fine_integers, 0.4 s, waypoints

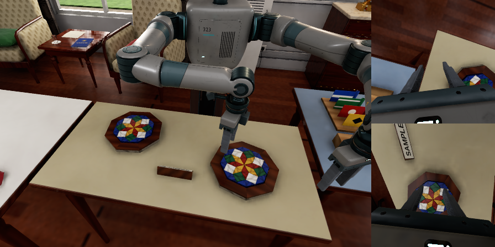R 603 8 123, 0 0 -100, -87 49 0, 60. L 762 310 120, 0 -1 -100, 27 -96 1, 60. Base. Camera 1113 -145 695, -73 0 -68, -1 100 1
60273,822,12267,15827,-27116,9,6039,76188,31020,12047,31058,4290,-34,6041,0,0,0

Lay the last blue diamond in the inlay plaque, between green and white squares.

done
